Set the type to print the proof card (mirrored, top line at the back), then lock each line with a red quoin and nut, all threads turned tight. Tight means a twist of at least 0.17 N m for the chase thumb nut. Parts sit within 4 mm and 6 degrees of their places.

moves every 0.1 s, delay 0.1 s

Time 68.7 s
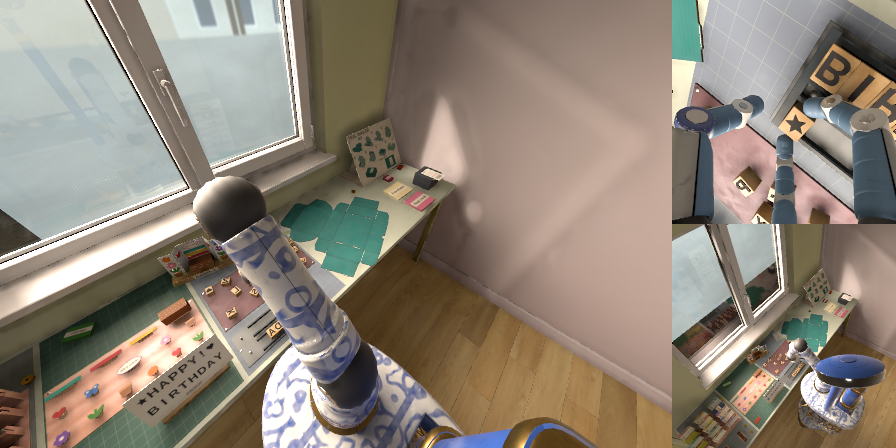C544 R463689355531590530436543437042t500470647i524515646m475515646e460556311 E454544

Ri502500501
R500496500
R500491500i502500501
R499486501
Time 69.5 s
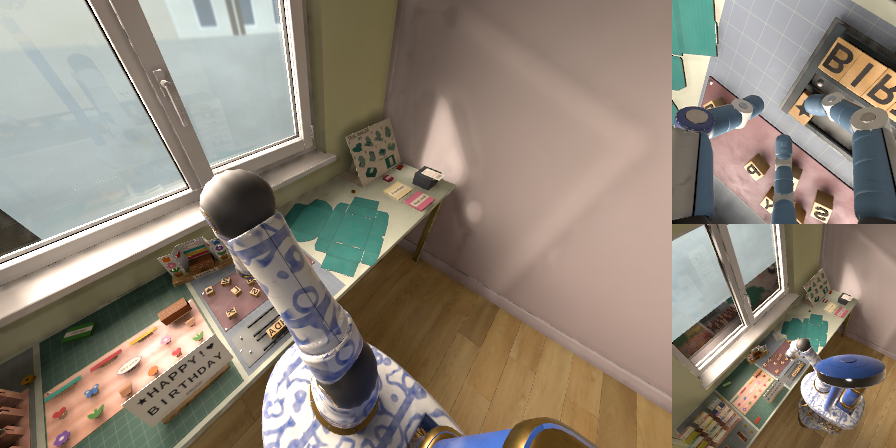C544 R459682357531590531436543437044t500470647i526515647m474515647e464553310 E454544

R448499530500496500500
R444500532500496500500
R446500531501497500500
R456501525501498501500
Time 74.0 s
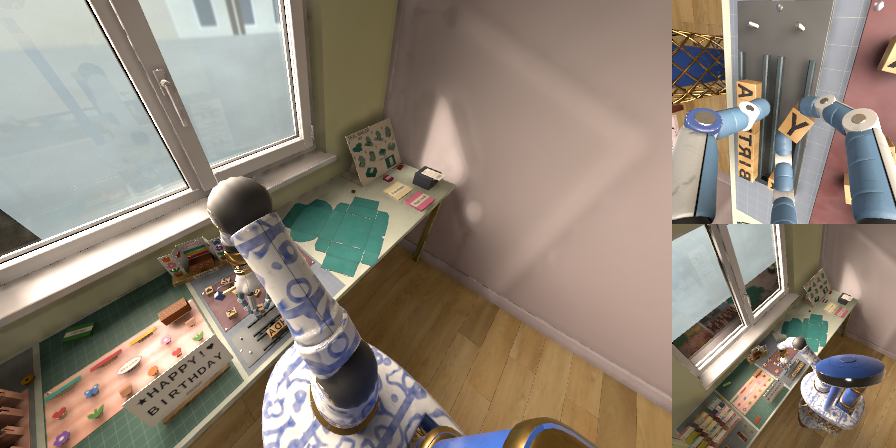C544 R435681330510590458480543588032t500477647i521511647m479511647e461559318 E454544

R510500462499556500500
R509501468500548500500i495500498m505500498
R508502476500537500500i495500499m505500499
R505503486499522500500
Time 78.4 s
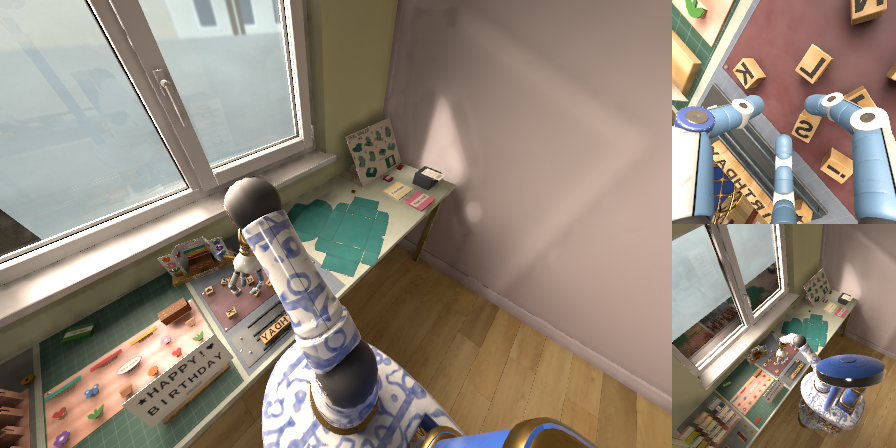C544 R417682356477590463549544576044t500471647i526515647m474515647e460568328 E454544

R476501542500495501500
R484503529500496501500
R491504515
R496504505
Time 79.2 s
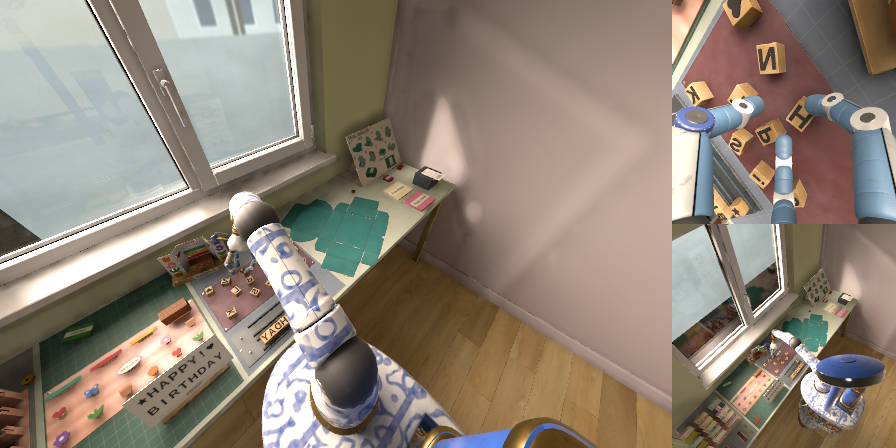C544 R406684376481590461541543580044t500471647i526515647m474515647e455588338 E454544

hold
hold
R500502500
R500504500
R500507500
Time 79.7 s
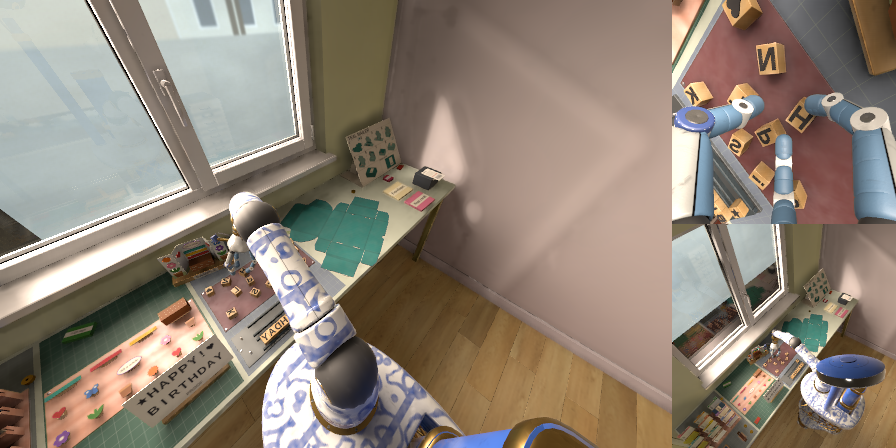C544 R406685376481590461541543580044t500471647i526515647m474515647e455588338 E454544

R500510500
R500510500
R500508500t500503500i497498500m503499500
R500505500t500505500i495497500m505497500
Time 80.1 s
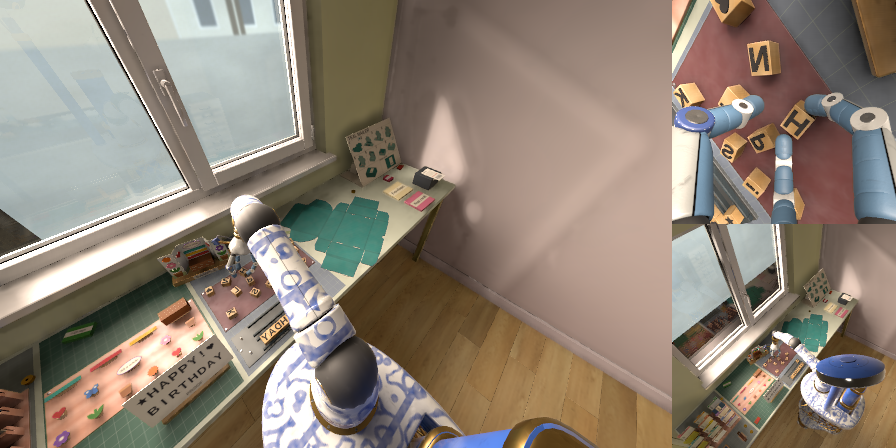C544 R406689375481590461541544580043t500471647i526515647m474515647e454591339 E454544

R500503500t500505500
Rt500504499i494497498m506497498
R500500500500499500500t500511496i485491493m515492493
Rt500500501i499499500m501500500
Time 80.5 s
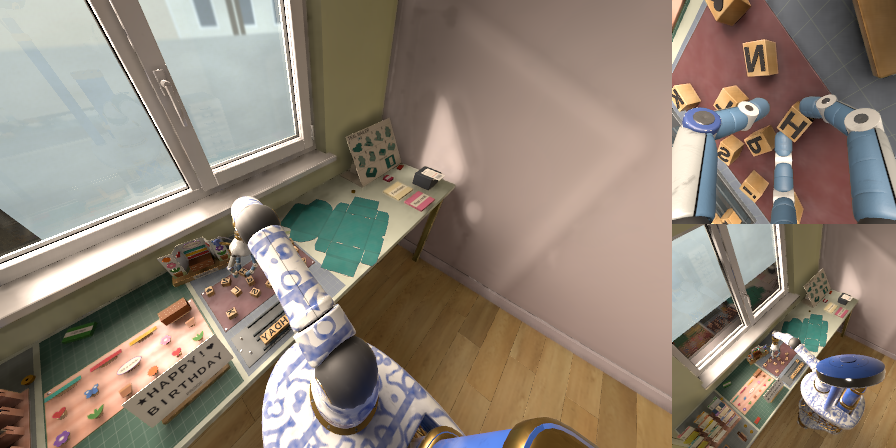C544 R406690376481590461541543580032t500477646i521512646m479511646e454592339 E454544

Ri499501501
Rt500495502i499504501m500504501
R500498500m502502500
R500495500
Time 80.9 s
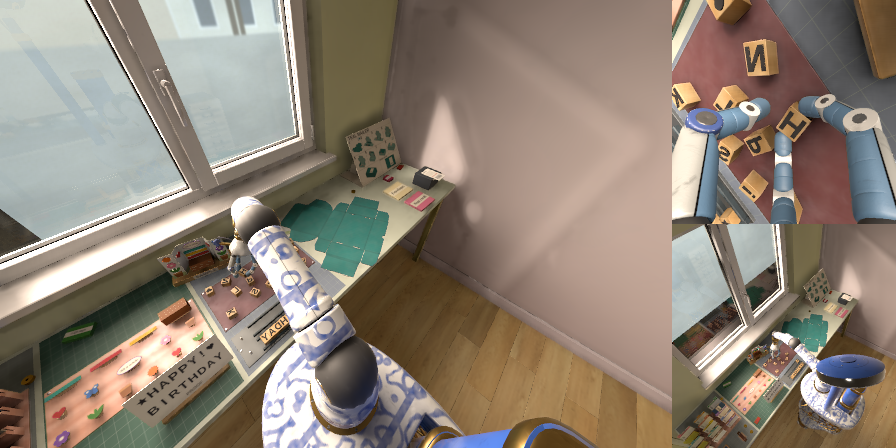C544 R406690376481590461540544581033t500477647i522512647m478512647e454592339 E454544

R500491500
R500485500i498500500
R501482499i497500499m503500499
R504483497500501500500
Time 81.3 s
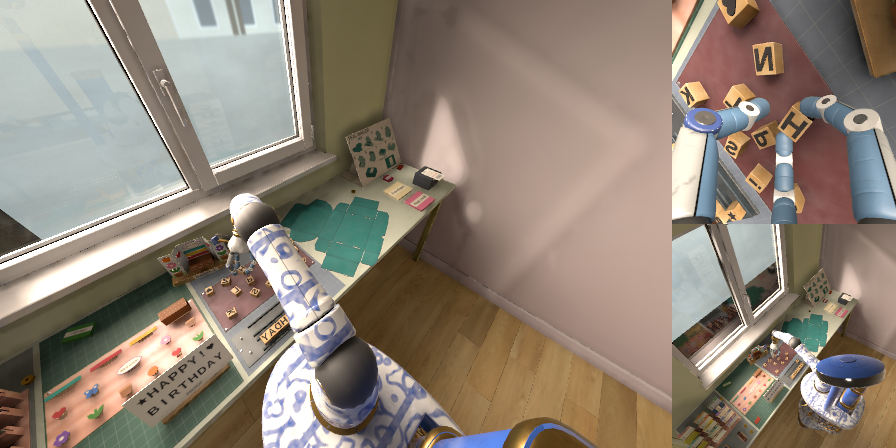C544 R406685376481590461540543581034t500476647i522513647m478513647e454590338 E454544

R509488494500502500500i497499499m503499499
R522493488500504500500i497499499
R537498480500507500500m503499499
R549499473499509500500m504499499
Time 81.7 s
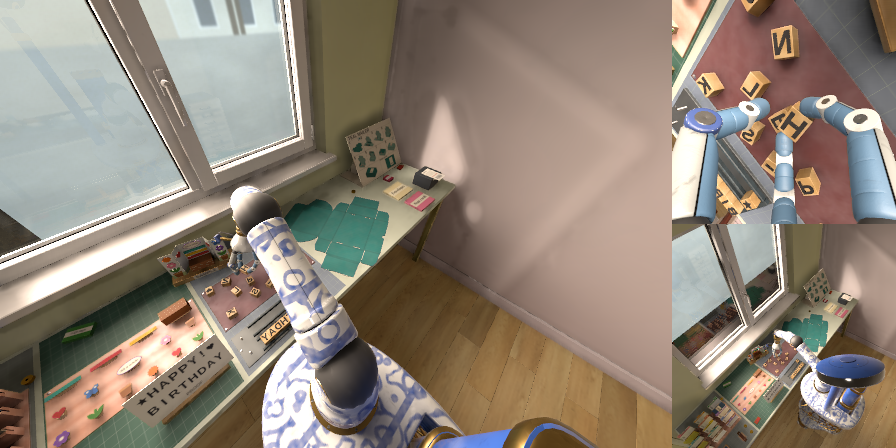C544 R413681371479590462544543579034t500476647i522513647m478513647e458581336 E454544

R555499469499510500500i496499499e524462484
R557500468500510499500e526465483
R557500468500510499500i496498499m504499499e528469485
R554500470499510499500
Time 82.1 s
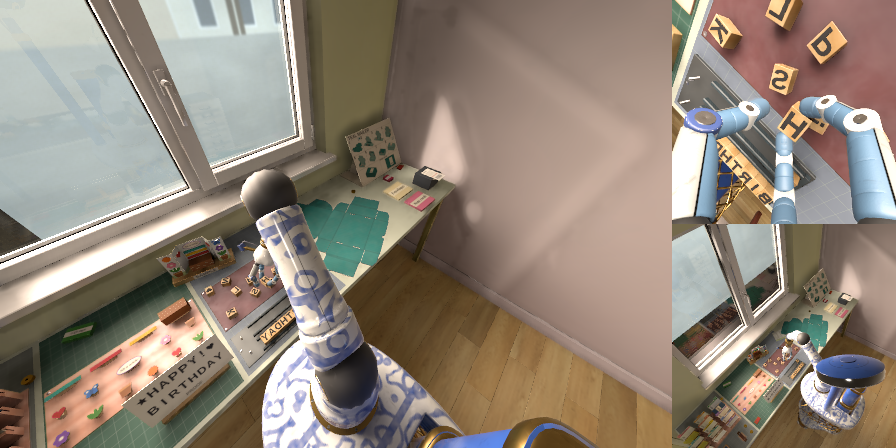C544 R436681358473590466555543571033t500476647i521513647m479513647e468564329 E454544

R548501473499509499500
R534503481499506499500i495499498
R520504489499503500500m504498498
R509503496
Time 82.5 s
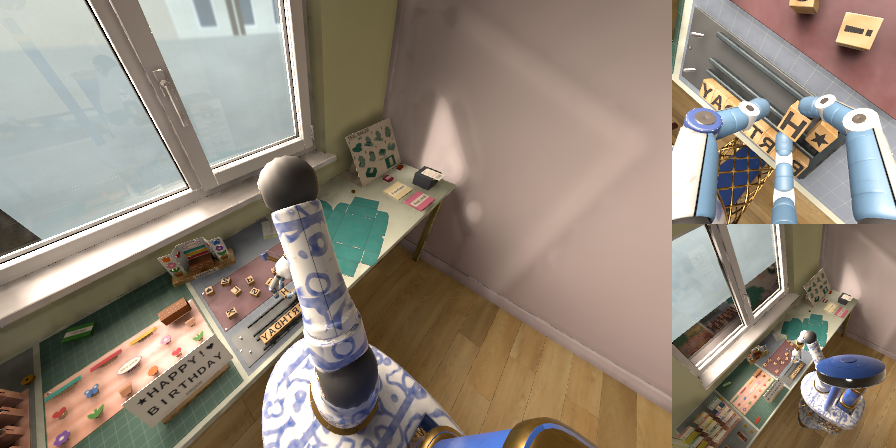C544 R453681348469590469563544564032t500476647i521511647m479512647e479555325 E454544

R503501499500500499500m505499498
R500501500
hold
hold
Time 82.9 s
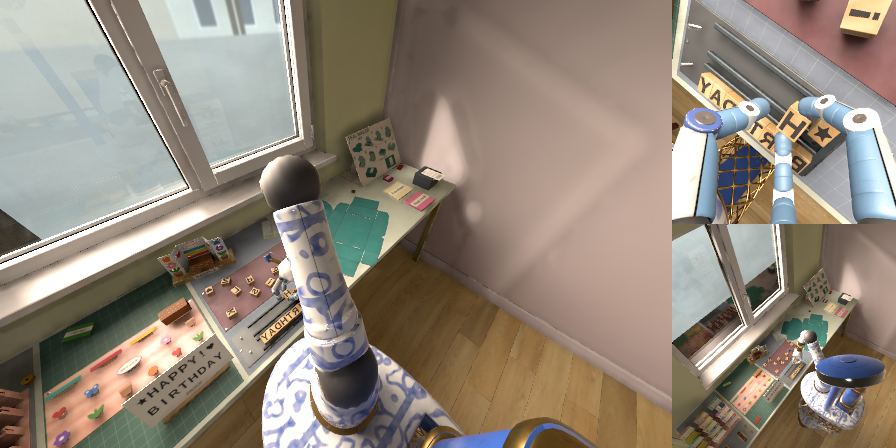C544 R455682347470590469564543564032t500476647i521511647m479511646e480555325 E454544

Ri495500499
Rm506500499
R500501500500501500500
R500503500
R500505500500501500500
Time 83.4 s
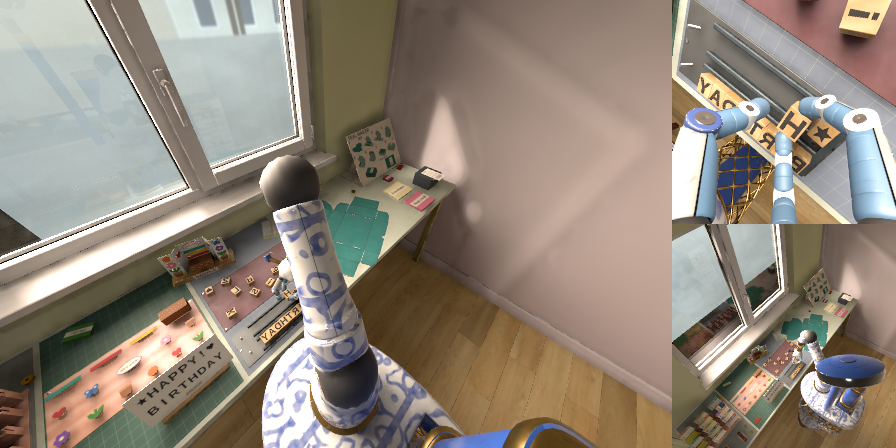C544 R455682347470590469564543563032t500476647i521512647m479512647e479555325 E454544

R500507501i494500498
R501508501
R502509502
R502508502
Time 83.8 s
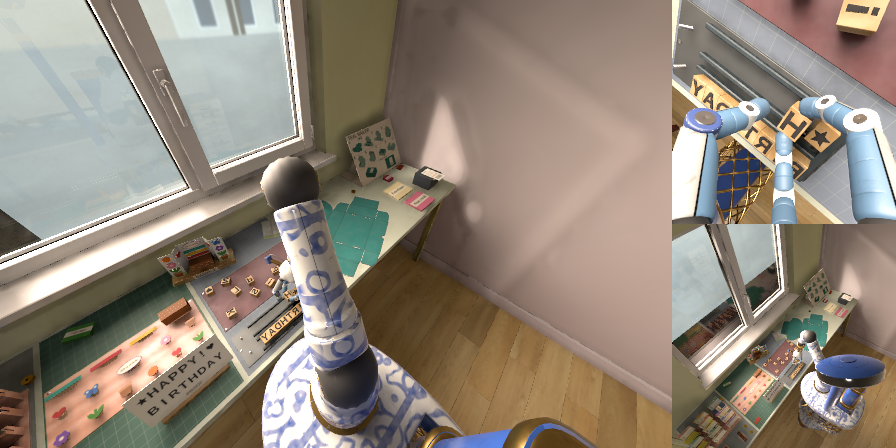C544 R455685347469590469565543563032t500476647i521512647m479512647e479557327 E454544

R502507502
R501504502
R501502501t500497500i496500498m504501498
Rt500494500i500502498m501503498
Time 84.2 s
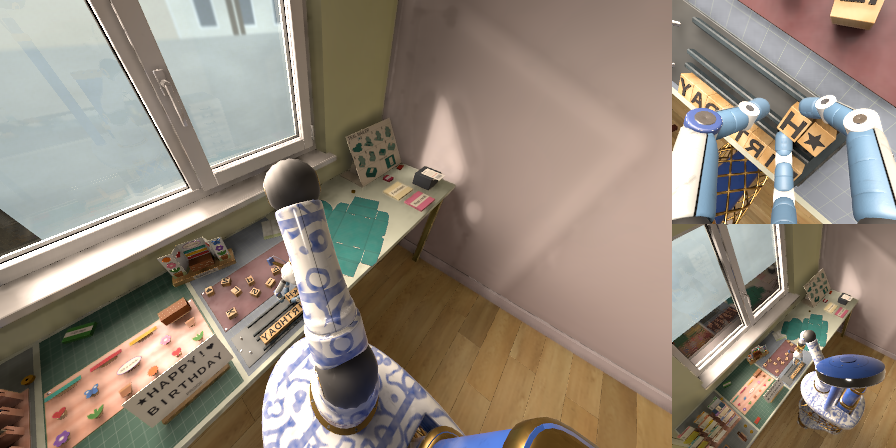C544 R456688348469590469565543563032t500476647i521512647m479512647e479559330 E454544

R500500500i500503498m500503498
Ri501503499m499503499
Ri501502500
Ri501501500m499501500
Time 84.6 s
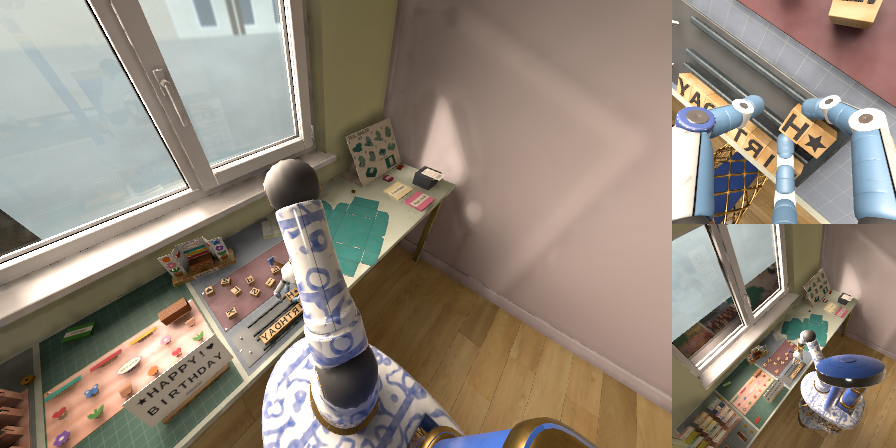C544 R456689348469590469565543563039t500471647i522515645m478515645e479559330 E454544

Ri502500501m498500501
Ri502499501m497499501
R500499500i502499501
R500495500
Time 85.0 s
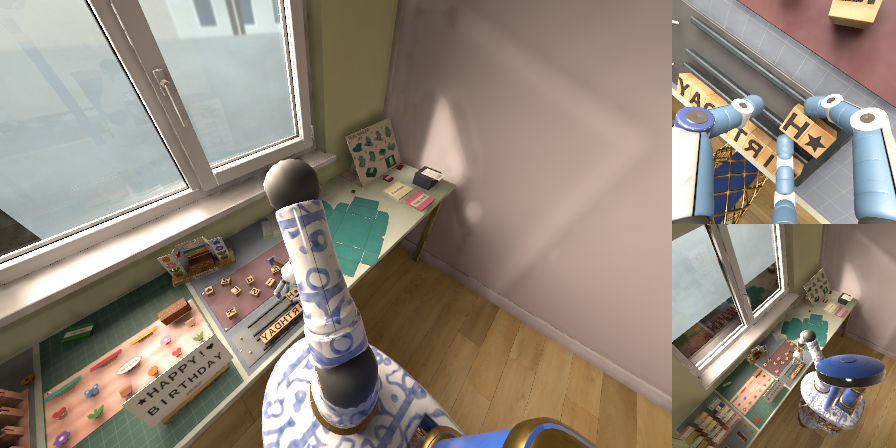C544 R456689348469590470565543563042t500470647i525515646m475515646e479559330 E454544

R500491500
R500487502
R499486506500501500500
R497489518500502500500
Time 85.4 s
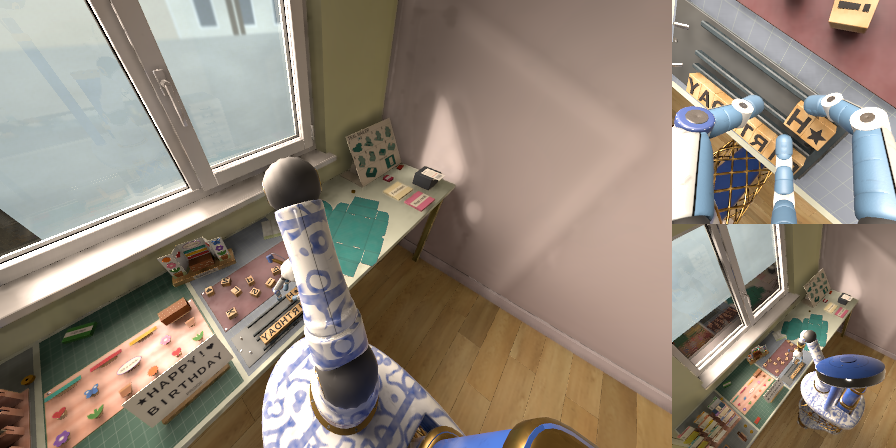C544 R456684349469590470565543563043t500470647i525515646m475515646e479557328 E454544

R495494533500503500500
R493498549500504500500
R491499560500505500500
R490500565500505500500
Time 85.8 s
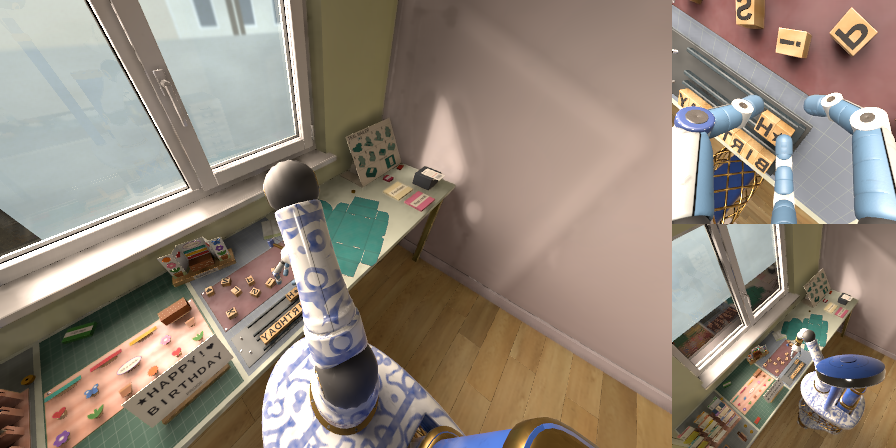C544 R453682366468590471568543559043t500470647i525515646m475515646e478560331 E454544

R491500566500506501500
R491500567501506501500
R491500566501506500500
R491501563501506500500
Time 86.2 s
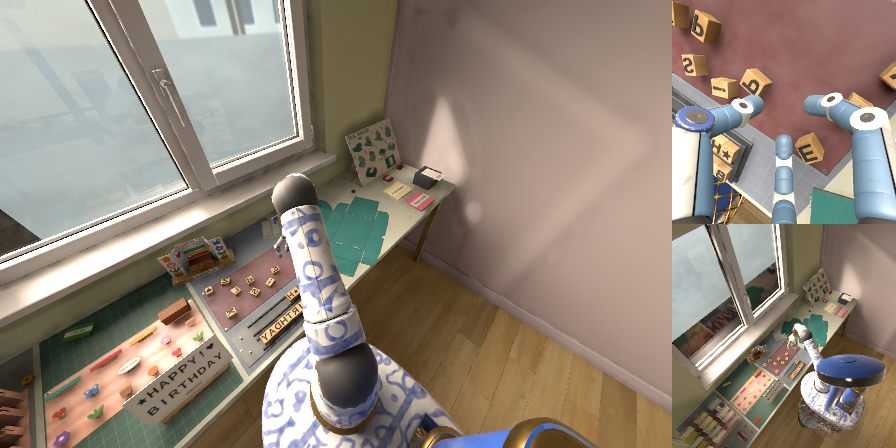C544 R450682394466590473572544554043t500470647i525515646m475515646e477575343 E454544

R491502556501505501500
R494503539501504501500
R497504523
R499503511
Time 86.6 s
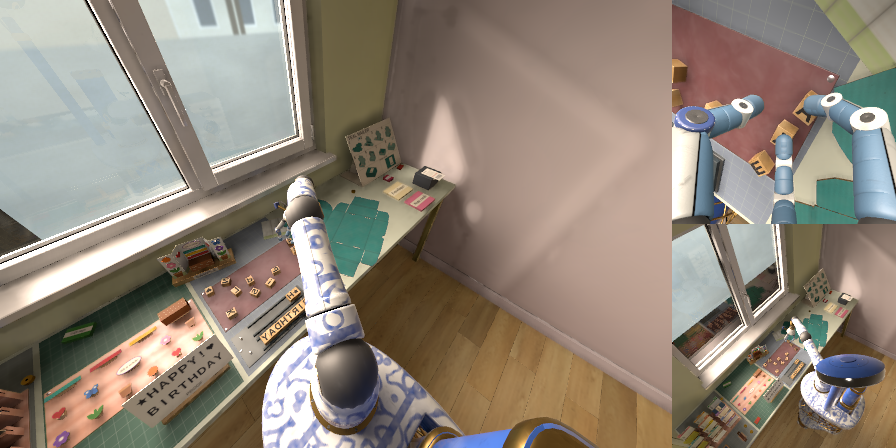C544 R447683414465590475575543549043t500470647i525515646m475515646e478597353 E454544

R499504504501501501500
hold
R500501500
hold
